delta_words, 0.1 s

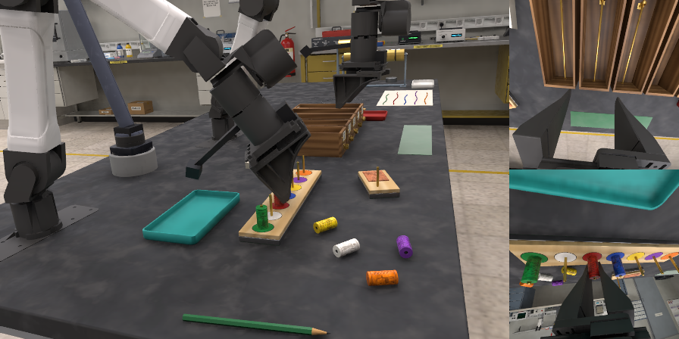R 24 253 637, 56 82 2, -2 -1 100, 15. L 196 179 1023, -2 100 1, 46 0 89, 75. Camera 287, -2 31 95, 100 7 0

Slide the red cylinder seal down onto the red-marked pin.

R right 0 tipaway 0 open 15 L right 0
